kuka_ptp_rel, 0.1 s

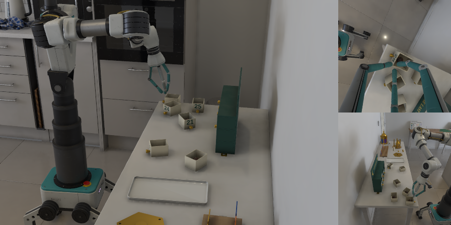R joints 103 13 -115 121 72 -67 121, 480 97 80, 23 6 -97, 96 -17 22, 15, tips 0 -14 200, 12 7 199, -12 7 200. Torso joints 350. Base. Camera 695 -1852 879, -9 90 -42, 100 10 0

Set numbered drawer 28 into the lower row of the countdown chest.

PTP_REL {A1 -0.54, A2 -0.70, A3 -0.09, A4 -1.09, A5 -0.16, A6 0.16, A7 -0.22}
GRIP(15.3)
